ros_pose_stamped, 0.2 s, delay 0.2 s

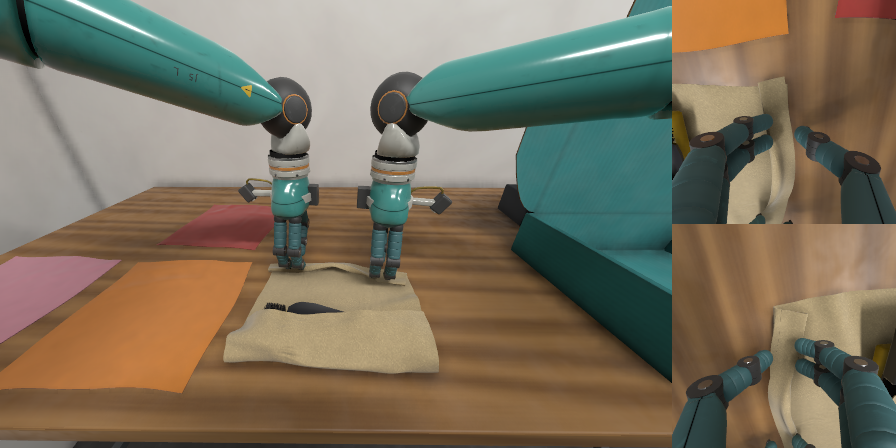R 504 -76 830, 0 1 -100, -99 14 0, 21, tips 0 -20 145, 12 19 147, -12 19 147. L 531 70 827, -1 0 -100, 99 -13 -1, 21, tips 0 19 145, 12 -19 147, -12 -18 147. Base. Head 0 28. Camera 199 0 1067, 88 0 -47, 0 -100 0
right_pose: {position: {x: 0.5042, y: -0.0757, z: 0.8295}, orientation: {x: -0.657, y: 0.754, z: 0.003, w: 0.003}}
right_gripper: {position: 0.0215}
right_thumb: {thumb_x: 0.0000, thumb_y: -0.0199, thumb_z: 0.1453}
right_index: {index_x: 0.0115, index_y: 0.0187, index_z: 0.1467}
right_middle: {middle_x: -0.0115, middle_y: 0.0188, middle_z: 0.1466}
left_pose: {position: {x: 0.5311, y: 0.0699, z: 0.8273}, orientation: {x: -0.753, y: -0.658, z: 0.001, w: 0.004}}
left_gripper: {position: 0.0209}
left_thumb: {thumb_x: 0.0000, thumb_y: 0.0193, thumb_z: 0.1454}
left_index: {index_x: 0.0115, index_y: -0.0192, index_z: 0.1470}
left_middle: {middle_x: -0.0115, middle_y: -0.0184, middle_z: 0.1466}
base: {forward: 0.0000, left: 0.0000, turn_left: 0.000}
head: {pan: 0.001, tilt: 0.488}

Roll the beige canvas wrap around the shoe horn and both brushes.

right_pose: {position: {x: 0.5040, y: -0.0757, z: 0.8220}, orientation: {x: -0.658, y: 0.753, z: 0.003, w: 0.002}}
right_gripper: {position: 0.0229}
right_thumb: {thumb_x: 0.0000, thumb_y: -0.0207, thumb_z: 0.1456}
right_index: {index_x: 0.0115, index_y: 0.0194, index_z: 0.1469}
right_middle: {middle_x: -0.0115, middle_y: 0.0194, middle_z: 0.1468}
left_pose: {position: {x: 0.5315, y: 0.0704, z: 0.8201}, orientation: {x: -0.753, y: -0.658, z: 0.001, w: 0.004}}
left_gripper: {position: 0.0215}
left_thumb: {thumb_x: 0.0000, thumb_y: 0.0195, thumb_z: 0.1456}
left_index: {index_x: 0.0115, index_y: -0.0191, index_z: 0.1471}
left_middle: {middle_x: -0.0115, middle_y: -0.0187, middle_z: 0.1469}
base: {forward: -0.0001, left: 0.0000, turn_left: 0.000}
